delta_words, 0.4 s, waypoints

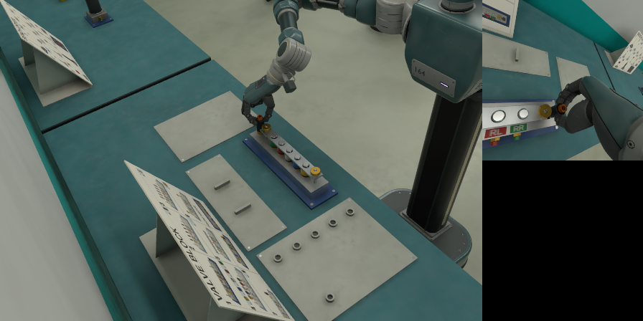R -34 837 987, 1 100 0, -100 1 0, 17, tips 13 30 124, 24 62 124, 7 62 125, -10 43 56, -22 42 51. Base. Camera 1733, -8 71 70, 99 11 0

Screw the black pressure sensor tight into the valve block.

R up 2 near 1 cw 8 close 15t505521493i498492498m499491497r500500500l500500500 B500500500
